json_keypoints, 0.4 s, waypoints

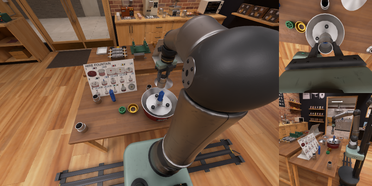R 425 -77 316, 0 -1 -100, 26 -97 1, 47. Base. Camera 8 139 709, 63 -10 -77, -16 -99 0
{"arm": {"points": [424.9, -76.6, 436.3, 416.2, -44.8, 316.1, 433.8, -109.9, 316.5]}, "base": [0.0, 0.0, 0.000]}

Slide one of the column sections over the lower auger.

{"arm": {"points": [394.8, -80.2, 446.4, 387.4, -53.0, 326.3, 402.3, -108.3, 326.5]}, "base": [0.1, 0.0, 0.000]}
